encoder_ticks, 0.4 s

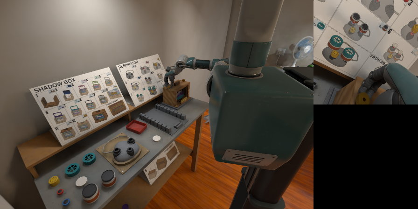R joints 108 116 -107 103 -119 58 -148, 334 -632 1014, 0 -4 -100, 78 -63 3, 18, tips 14 30 124, 24 63 125, 6 63 125, -10 43 56, -22 42 51. Torso joints 754. Base. Camera 168 385 1447, 22 -84 -50, -97 -23 -4
3280,3373,826,3222,690,2706,369,18,14,30,124,24,63,125,6,63,125,-10,43,56,-22,42,51,754,0,0,2048

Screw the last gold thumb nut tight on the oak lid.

3276,3371,822,3220,688,2699,372,3,16,42,121,23,57,123,6,57,123,-10,43,56,-21,41,52,754,0,0,2048
